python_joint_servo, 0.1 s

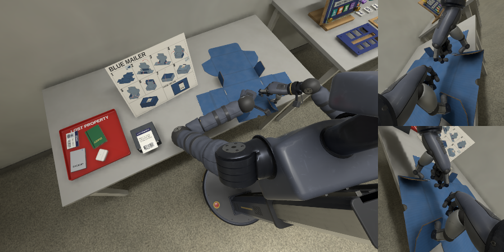R joints -1 42 -16 129 50 -65 -11, 406 -167 49, 8 9 -99, 67 73 12, 25, tips 19 19 106, 17 75 107, 6 44 75, -10 40 66, -22 39 59. L joints 39 24 -72 121 18 -72 41, 402 -53 50, 9 -8 -99, -73 67 -12, 24, tips 19 -20 106, 16 -75 107, 6 -44 74, -10 -40 66, -21 -39 60. Torso joints 676. Base. Camera 21 371 880, 37 -9 -92, -25 -97 -1
right.servo_j([-0.017, 0.730, -0.272, 2.250, 0.875, -1.138, -0.186])
right.gripper.move(0.025)
right.move_thumb(0.019, 0.019, 0.106)
right.move_index(0.017, 0.075, 0.107)
right.move_middle(0.006, 0.044, 0.075)
right.move_ring(-0.010, 0.040, 0.066)
right.move_little(-0.022, 0.039, 0.059)
left.servo_j([0.678, 0.423, -1.262, 2.121, 0.312, -1.254, 0.720])
left.gripper.move(0.024)
left.move_thumb(0.019, -0.020, 0.106)
left.move_index(0.016, -0.075, 0.107)
left.move_middle(0.006, -0.044, 0.074)
left.move_ring(-0.010, -0.040, 0.066)
left.move_little(-0.021, -0.039, 0.060)
torso.move(0.676)
base.move(0.000, 0.000, 0.000)

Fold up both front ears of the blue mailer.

right.servo_j([-0.145, 0.707, -0.256, 2.189, 0.893, -0.901, -0.321])
right.gripper.move(0.027)
right.move_thumb(0.018, 0.018, 0.107)
right.move_little(-0.021, 0.039, 0.059)
left.servo_j([0.572, 0.456, -1.297, 2.083, 0.100, -1.064, 0.771])
left.gripper.move(0.026)
left.move_thumb(0.017, -0.019, 0.107)
left.move_middle(0.006, -0.044, 0.075)
left.move_ring(-0.011, -0.040, 0.066)
